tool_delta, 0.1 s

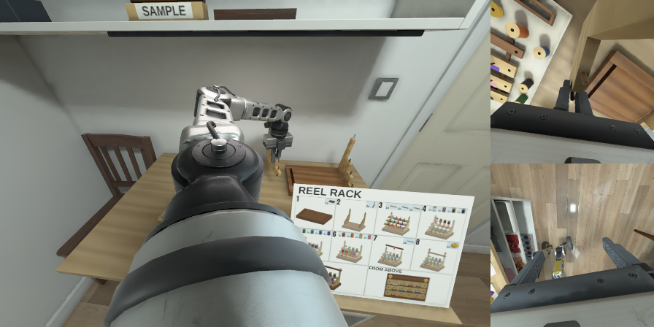R 396 297 -337, 0 100 0, 17 0 -99, 110. L 134 427 596, 0 100 -1, 98 0 21, 11. Base. Head 80 37. Camera 561, 0 60 80, 100 0 0

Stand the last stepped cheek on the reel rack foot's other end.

R500500500 L484538500499501518489 B500500500 E500500
